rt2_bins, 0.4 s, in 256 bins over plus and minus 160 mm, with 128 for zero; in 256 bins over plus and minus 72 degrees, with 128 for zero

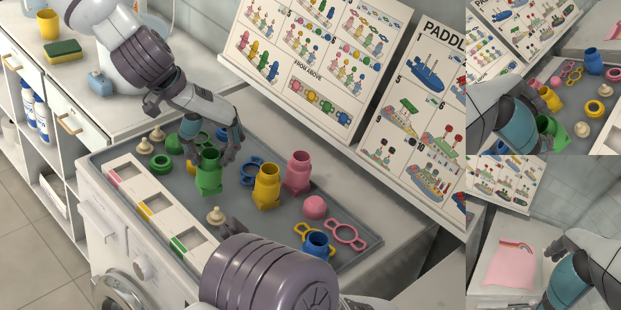R 770 -377 305, 1 0 -100, 100 0 1, 119, tips 21 -14 152, 30 130 154, 6 130 155. L 759 191 136, 2 0 -100, -100 4 -2, 32, tips 22 -32 153, 34 -84 154, 9 -85 154. Camera 531 -653 912, 23 71 -66, 96 -26 6

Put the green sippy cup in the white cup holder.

0 128 128 128 128 128 128 0 128 128 128 128 128 128 128 128 128 94 66 134 128 128 148 220 128 125 127 128 130 128 128 130 127
